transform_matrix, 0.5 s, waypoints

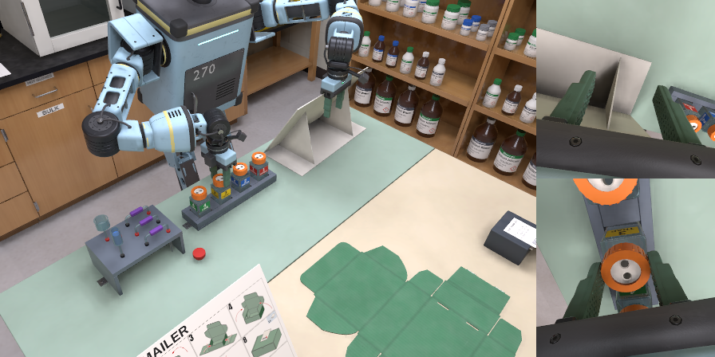R 380 -230 114, 1 0 -100, 100 6 1, 46. L 502 159 262, 0 0 -100, 12 -99 0, 62. Base. Camera 1244 -887 1044, -53 54 -65, 70 71 2
right matrix: -0.063 0.998 0.008 0.380 0.998 0.063 0.001 -0.230 0.000 0.008 -1.000 0.114; gripper: 0.046
left matrix: 0.993 0.121 0.005 0.502 0.121 -0.993 -0.002 0.159 0.004 0.003 -1.000 0.262; gripper: 0.062
base: 0.000 0.000 0.000

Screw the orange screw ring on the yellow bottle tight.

right matrix: 0.878 0.478 0.002 0.380 0.478 -0.878 0.003 -0.230 0.003 -0.001 -1.000 0.112; gripper: 0.037
left matrix: 0.993 0.121 0.004 0.503 0.121 -0.993 -0.002 0.159 0.004 0.003 -1.000 0.262
